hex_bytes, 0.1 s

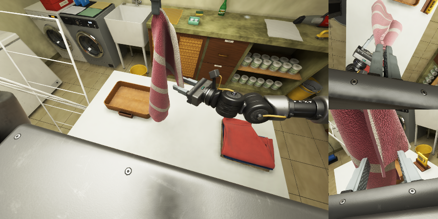R 68 378 367, -73 21 65, 67 0 75, 50. L -21 127 396, 0 100 0, 26 0 97, 4. Base. Head 15 58. Camera 789, 0 85 53, 100 0 0

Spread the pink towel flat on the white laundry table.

8008008008008008008B3800800800800800800FFF800800800800800
